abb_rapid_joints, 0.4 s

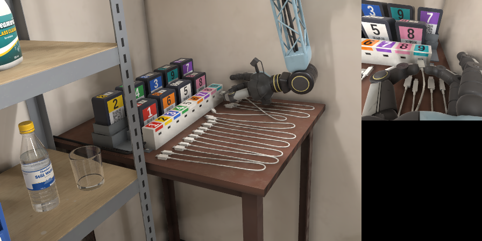R joints 39 94 -14 90 -35 -86 96, 643 -429 41, 96 -8 -26, -7 -100 4, 10, tips 0 -18 157, 30 94 176, 0 16 158, -30 91 177. Torso joints 821. Base. Camera 191 823 484, 43 -82 -37, -90 -43 -9
MoveAbsJ [38.8,94.2,-13.6,90.3,-35.2,-86.2,96.3], vmax, fine, tool0;
g_MoveTo 10.2;
Set_thumb [0.0,-17.6,157.4];
Set_index [30.3,94.2,176.5];
Set_middle [0.0,15.9,157.8];
Set_ring [-30.3,91.3,177.5];
Set_torso [821.4];
Set_base [0.0,0.0,0.0];

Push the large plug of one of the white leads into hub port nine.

MoveAbsJ [38.8,94.0,-13.4,90.7,-35.4,-86.6,95.9], vmax, fine, tool0;
g_MoveTo 0.0;
Set_thumb [0.0,-0.1,147.8];
Set_index [30.3,93.7,176.1];
Set_middle [0.0,-12.3,143.3];
Set_ring [-30.3,93.8,175.9];
Set_base [0.5,0.0,0.1];
